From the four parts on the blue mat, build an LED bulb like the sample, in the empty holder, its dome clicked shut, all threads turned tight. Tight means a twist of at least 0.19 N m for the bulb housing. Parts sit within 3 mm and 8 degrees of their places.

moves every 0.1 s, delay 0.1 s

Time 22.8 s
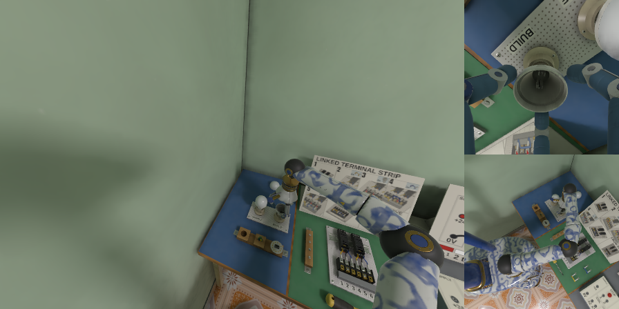C537 R559660359500600500506500600060t500463646i533519647m467519646e602595290

R500500500500512500500t500501500i499500500m501499500
R500500500500523500500t500512496i486492495m514492495
R500500500500535500500t500527489i469482483m531482484
R500500500500545500500t500537481i458477471m541476471e498494499
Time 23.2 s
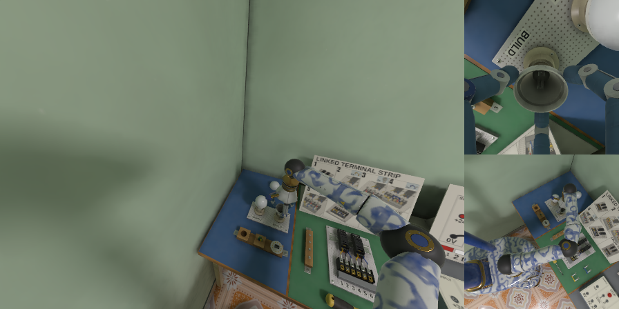C537 R559660359500600500526500597053t500465647i529516646m471517646e601594289

R500500500500551500500t500534483i461478474m539477474
R500499500500553500500t500532485i463479477m537477476
R500499500500554499500t500531486i464479478m536477477
R500499500500554499500
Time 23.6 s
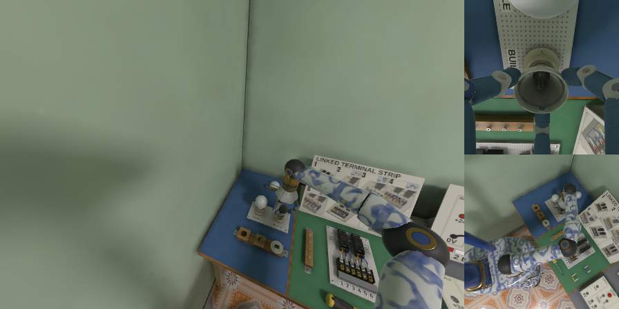C537 R559660359499600500584501554049t500467645i528516645m472517646e600590289

R500499500500554500500t500530486i464480478
R500500500500554500500e495491499
R499500500500554500500
R499500500500554500500
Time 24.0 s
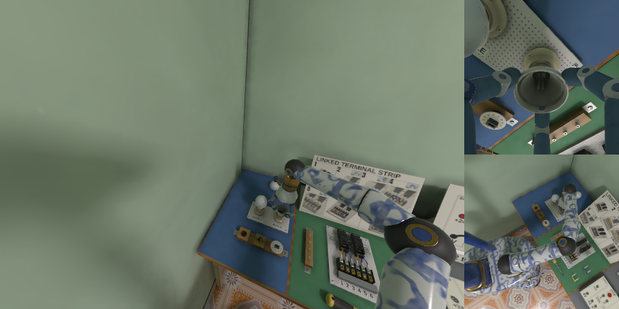C537 R559660359499600500594501466049t500467645i527516645m472517646e597584288

R500499500499555500500
R500500500499554500500
R499500500500554499500
R499499500500554499500
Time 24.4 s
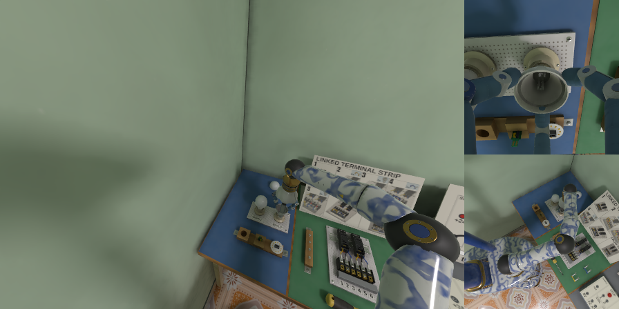C537 R559660359499600500548500412049t500467645i527516645m472517646e594580287

R499500500500555500500
R499500500500554500500e492492499
R500500500499554500500
R500500500499554500500
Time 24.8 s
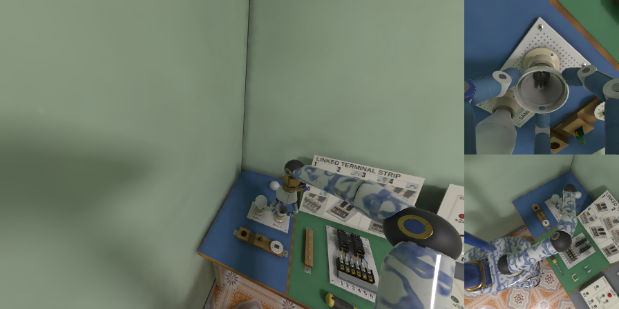C537 R559660359500600500468500405049t500467645i528516645m472517646e590575287

R499500500500554500500i464479478m536476477
R500500500500554500500
R500500500500554500500
R500500500500554499500
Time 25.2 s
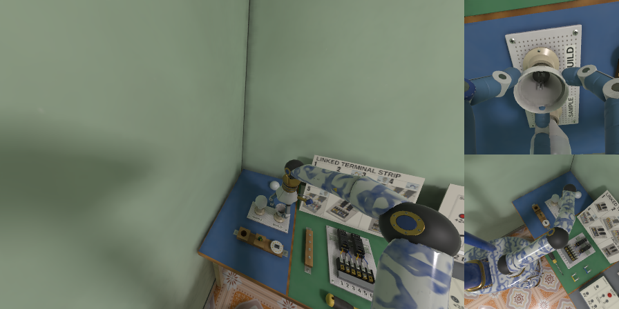C537 R559660359499600500409499459049t500467645i528516645m472517646e585570286

R500500500499554500500
R500500500499554500500
R500500500500550500500m536475476
R500500500500531500500
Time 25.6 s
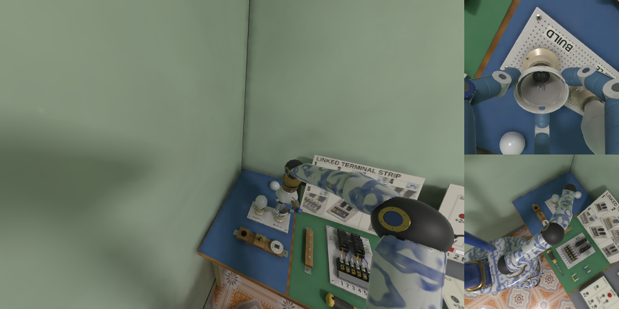C537 R559660359499600500408499539049t500467645i528516645m472517646e578566286

hold
hold
R501500500500500500500
Rt500524491i471483485m529480484
R501499500500500499500t500508498i489494497m511493497
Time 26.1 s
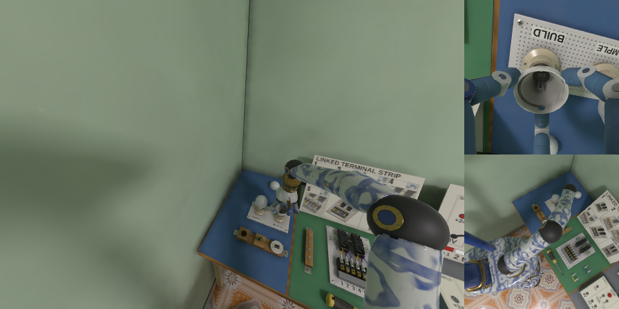C537 R559660359499600500422499563049t500467645i527516645m472517646e577565286

R500499500500499499500t500499500i500500501m500500501
R500499500500498499500t500499500i501500500m499500500
R501500500500493500500t500499499i501500499m499500499
R501500500500475500500t500498499i501500499m499501499
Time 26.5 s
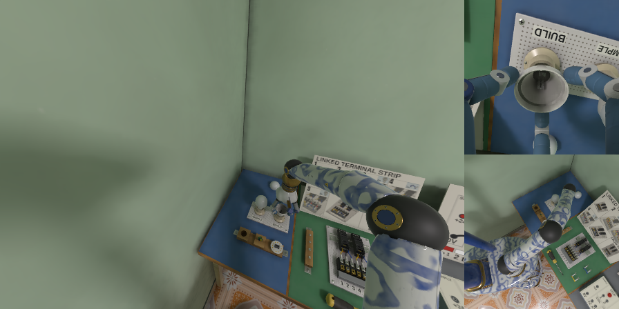C537 R559660359500600500420500561054t500465646i530518646m470518646e576565286

R500499500500458500500t500495500i505502500m495503500
R500499500500450500500t500494501i506503500m494503500
R500499500500448500500t500496501
R500500500500448500500t500498501i503502501m498501501
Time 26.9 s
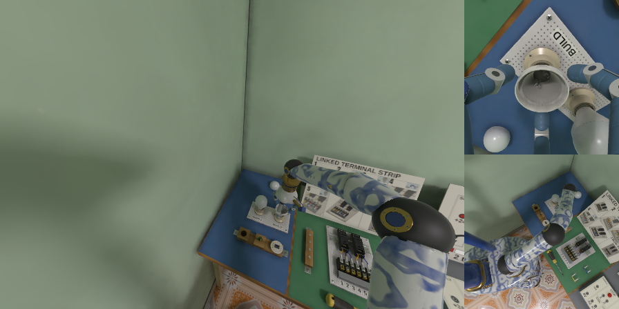C537 R559660359500600500400500501065t500459646i535520646m465520646e580567286

R500500500500448501500
R500500500500448501500
R500500500500448500500
R500500500500448500500
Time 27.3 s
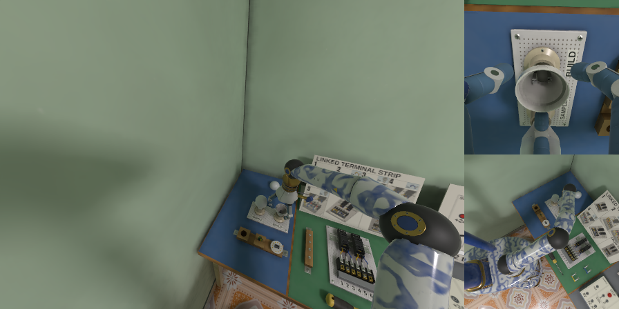C537 R559660359500600500429500430068t500458646i537521647m464521647e586571286

R500500500500452500500
R501499499500471500500
R500499499500490500500
R500500500
